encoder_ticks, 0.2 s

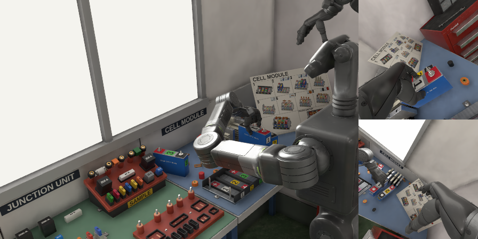R joints 19 123 27 97 121 -89 21, 323 -390 1327, 0 0 -100, 100 0 0, 96, tips 15 -12 123, 21 106 124, 4 106 125, -13 107 122, -28 104 102. L joints 81 1 -73 70 98 -59 -35, 464 -195 980, -2 -20 -98, 8 98 -20, 19, tips 16 -25 124, 15 -73 125, 6 -44 64, -10 -42 57, -22 -41 52. Torso joints 284. Base. Camera -412 1020 1724, 68 -61 -41, -69 -72 -8
2267,3450,2357,3157,3423,1037,2285,96,15,-12,123,21,106,124,4,106,125,-13,107,122,-28,104,102,2965,2062,1217,2842,3167,1378,1653,19,16,-25,124,15,-73,125,6,-44,64,-10,-42,57,-22,-41,52,284,0,0,2048

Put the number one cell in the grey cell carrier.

2269,3449,2357,3159,3423,1037,2286,96,15,-12,123,21,106,124,4,106,125,-13,107,122,-28,104,102,3030,2117,1205,2954,3114,1405,1857,4,21,-67,104,23,-27,103,6,-45,63,-10,-42,56,-21,-41,51,284,0,0,2048
